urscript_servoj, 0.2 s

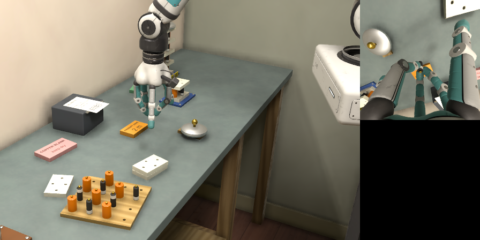R joints 16 47 99 0 35 -4, 586 -148 97, 0 0 -100, 98 -21 0, 7, tips 0 -12 146, 100 -33 140, 7 9 147, -6 8 146, -90 -29 145. Torso joints 778. Camera 437 1116 673, 5 -90 -43, -100 -8 5
servoj([0.2779, 0.8136, 1.7226, 0.0062, 0.6078, -0.0749])
rq_move(244)
set_thumb([0.000, -0.012, 0.146])
set_index([0.100, -0.033, 0.140])
set_middle([0.007, 0.009, 0.147])
set_ring([-0.006, 0.008, 0.146])
set_little([-0.090, -0.029, 0.145])
set_torso([0.778])

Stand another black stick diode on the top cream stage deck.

servoj([0.3732, 0.8268, 1.6793, -0.0032, 0.6366, -0.1616])
rq_move(255)
set_thumb([0.000, 0.009, 0.133])
set_index([0.100, -0.032, 0.140])
set_middle([-0.005, -0.008, 0.133])
set_ring([0.005, -0.006, 0.134])
set_little([-0.089, -0.029, 0.146])
